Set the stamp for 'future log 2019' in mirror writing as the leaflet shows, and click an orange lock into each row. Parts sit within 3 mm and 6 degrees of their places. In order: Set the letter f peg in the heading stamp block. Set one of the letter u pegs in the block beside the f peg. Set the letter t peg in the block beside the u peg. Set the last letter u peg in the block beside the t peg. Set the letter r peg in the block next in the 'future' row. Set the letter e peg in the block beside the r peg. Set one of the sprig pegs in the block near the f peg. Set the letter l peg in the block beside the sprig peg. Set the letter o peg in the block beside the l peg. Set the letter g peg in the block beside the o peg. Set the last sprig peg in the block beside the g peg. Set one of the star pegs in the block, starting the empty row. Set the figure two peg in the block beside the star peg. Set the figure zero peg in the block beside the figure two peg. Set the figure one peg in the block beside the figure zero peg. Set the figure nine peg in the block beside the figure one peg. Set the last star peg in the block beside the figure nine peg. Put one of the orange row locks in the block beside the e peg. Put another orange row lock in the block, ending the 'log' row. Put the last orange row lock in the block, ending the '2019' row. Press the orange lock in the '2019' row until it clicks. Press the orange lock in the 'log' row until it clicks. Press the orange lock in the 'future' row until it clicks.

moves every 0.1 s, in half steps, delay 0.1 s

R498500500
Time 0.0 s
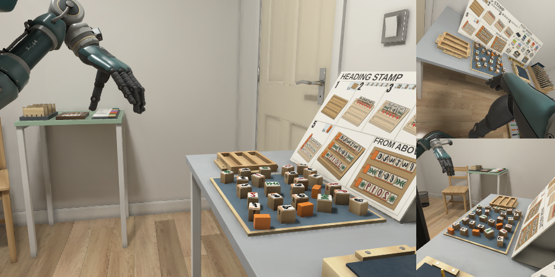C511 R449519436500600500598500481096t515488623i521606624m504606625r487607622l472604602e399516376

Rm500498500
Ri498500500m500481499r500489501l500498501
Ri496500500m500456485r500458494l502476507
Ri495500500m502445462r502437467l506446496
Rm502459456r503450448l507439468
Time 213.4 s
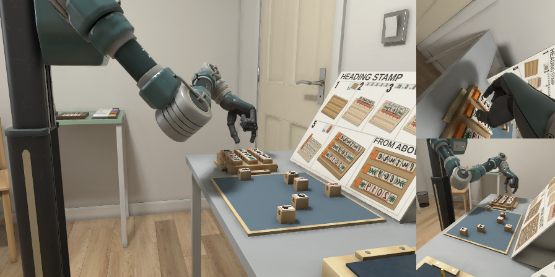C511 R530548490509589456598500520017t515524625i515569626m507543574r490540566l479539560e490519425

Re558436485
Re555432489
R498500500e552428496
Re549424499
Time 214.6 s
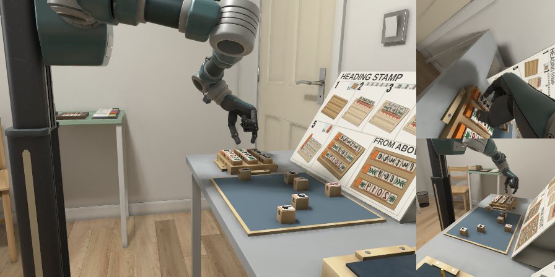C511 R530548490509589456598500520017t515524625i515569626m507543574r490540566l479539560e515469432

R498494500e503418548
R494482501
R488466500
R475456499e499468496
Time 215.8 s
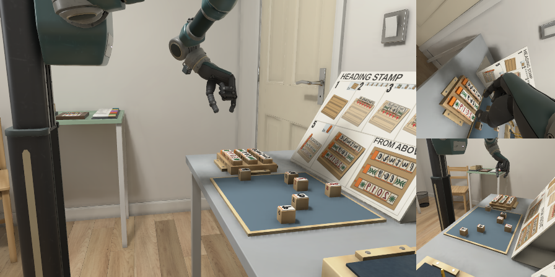C511 R511523489509590456598500520017t515524625i515569626m507543574r490540566l479539560e515443438

R486492501e497492507
R492496502
hold
hold
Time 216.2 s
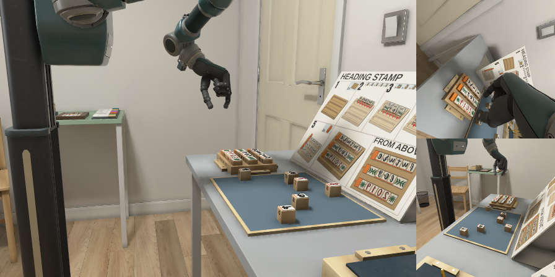C511 R508522489509589456598500520017t515524625i515569626m507543574r490540566l479539560e514442439

hold
hold
hold
hold
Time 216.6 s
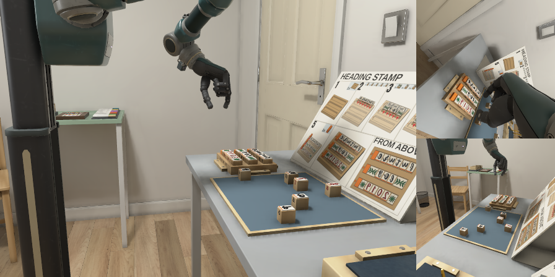C511 R508522489509589456598500520017t515524625i515569626m507543574r490540566l479539560e514442439

hold
hold
hold
hold
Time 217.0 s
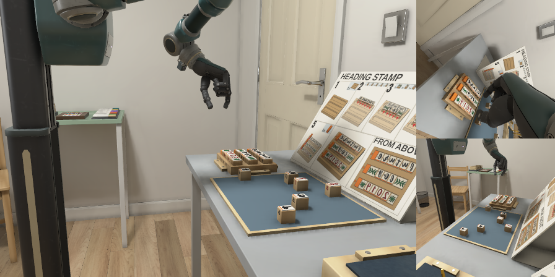C511 R508522489509589456598500520017t515524625i515569626m507543574r490540566l479539560e514442439

done
